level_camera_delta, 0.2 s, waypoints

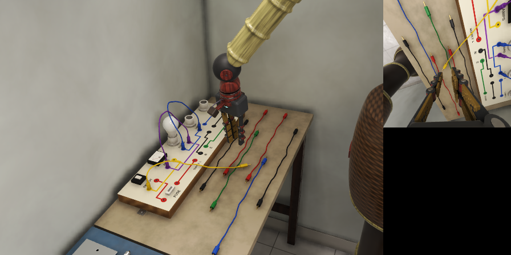R 84 733 1030, 9 99 13, -70 -3 71, 25. Base. Camera 878, -5 55 83, 100 9 0

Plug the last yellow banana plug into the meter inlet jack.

R511523513494535502500 B500500500
